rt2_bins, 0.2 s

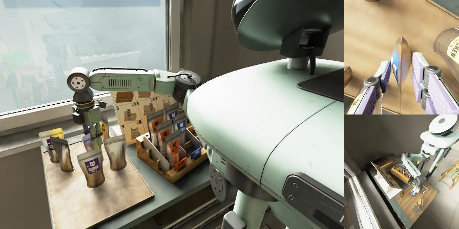R 701 248 114, 0 0 -100, -90 -44 0, 31. Base. Camera -16 352 585, 74 -48 -48, -54 -84 0

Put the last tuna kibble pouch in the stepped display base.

0 128 128 128 128 128 128 227 128 128 128
